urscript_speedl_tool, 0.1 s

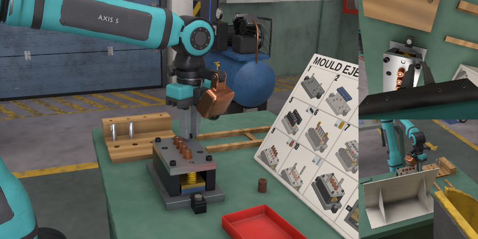R 23 332 845, -1 100 0, 73 1 68, 21. Camera 431, 0 34 94, 100 1 0

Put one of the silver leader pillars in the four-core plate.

speedl(in_tool([-0.003, -0.003, 0.000, 0.01, 0.01, -0.15]), a=5)
rq_move(206)
